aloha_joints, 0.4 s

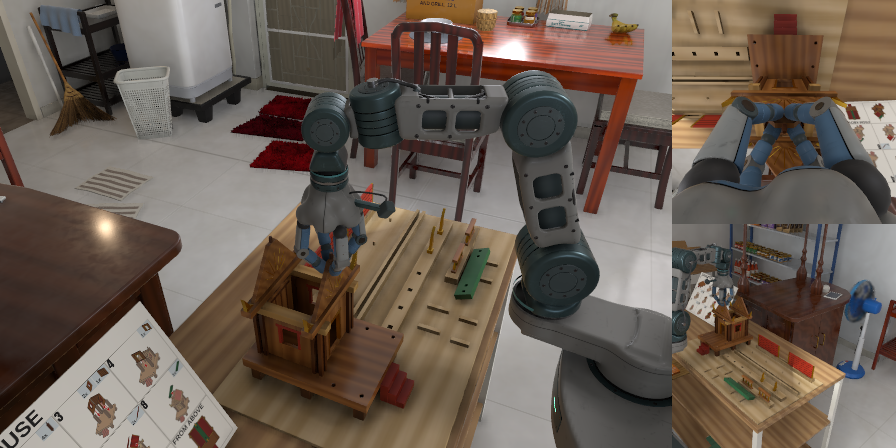R joints 9 -25 10 92 0 79 -26, 578 73 283, 0 0 -100, 75 66 0, 10, tips 0 -14 156, 14 0 156, 0 15 156, -15 0 157. Torso joints 581. Base. Camera 290 747 870, 31 -76 -57, -93 -37 -2
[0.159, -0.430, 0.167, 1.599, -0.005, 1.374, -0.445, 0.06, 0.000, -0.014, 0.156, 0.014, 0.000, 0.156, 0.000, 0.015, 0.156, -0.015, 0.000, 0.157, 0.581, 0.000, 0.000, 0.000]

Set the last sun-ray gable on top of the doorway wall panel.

[0.159, -0.430, 0.167, 1.601, -0.009, 1.372, -0.442, 0.21, 0.000, -0.027, 0.157, 0.027, 0.000, 0.157, 0.000, 0.028, 0.157, -0.028, 0.000, 0.157, 0.581, 0.000, 0.000, 0.000]
